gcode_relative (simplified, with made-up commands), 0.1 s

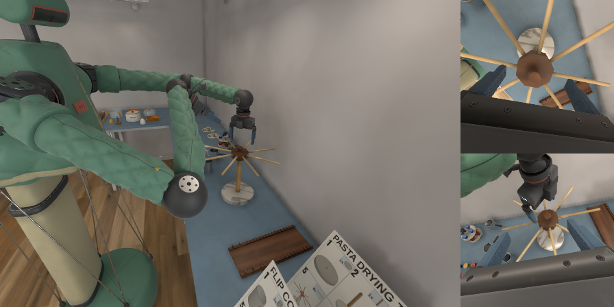R 685 -6 478, 77 10 -63, 13 -99 0, 103. L 828 -7 348, 1 0 -100, 79 -61 1, 106. Base. Camera 534 -930 789, 22 85 -48, 97 -23 3

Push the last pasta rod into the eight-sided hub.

T1 G91 G1 X-2.1 Y2.0 Z11.1 A0.0 B-1.0 C-0.2 S109.8
T2 G91 G1 X11.2 Y12.5 Z11.8
